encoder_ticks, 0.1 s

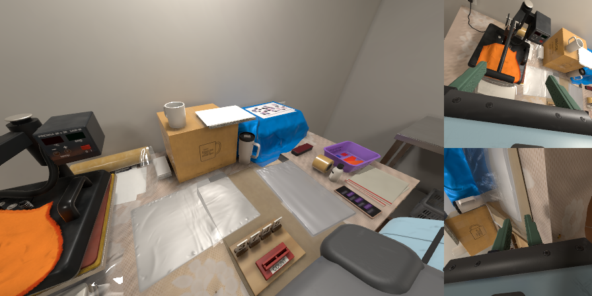R joints -21 -4 64 129 -96 60 35, 192 -502 52, 84 -3 -54, -54 2 -84, 25. L joints 45 105 41 112 114 -88 -139, 367 398 580, 75 -17 -64, -2 -97 24, 110. Torso joints 408. Base. Head -29 34. Camera 191 -42 573, 73 -40 -56, -48 -88 0
1811,2001,2772,3521,958,2733,2442,25,2558,3242,2513,3322,3343,1044,463,110,408,0,0,2048,1723,2433

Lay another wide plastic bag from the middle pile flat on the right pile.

1787,2023,2798,3594,905,2746,2574,33,2558,3243,2513,3322,3343,1045,464,110,408,0,0,2048,1724,2433
